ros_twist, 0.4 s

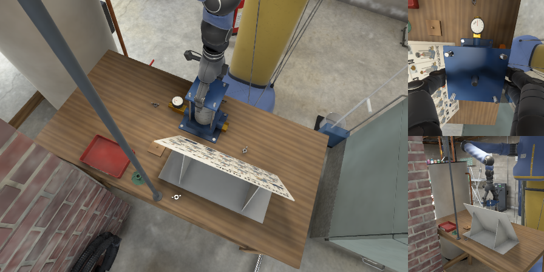R 686 -74 219, 1 -1 -100, -100 3 -1, 107, tips 0 -69 177, 15 61 178, -15 61 178. Base. Camera 1148 64 900, -40 -11 -91, -39 92 6

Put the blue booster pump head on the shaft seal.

twist: {linear: {x: 0.000, y: 0.000, z: 0.000}, angular: {x: 0.00, y: 0.00, z: 0.00}}
gripper: {position: 0.111}
thumb: {thumb_x: 0.000, thumb_y: -0.034, thumb_z: -0.003}
index: {index_x: 0.000, index_y: 0.026, index_z: 0.000}
middle: {middle_x: 0.000, middle_y: 0.025, middle_z: -0.001}
cmd_vel: {linear: {x: 0.000, y: 0.000}, angular: {z: 0.000}}
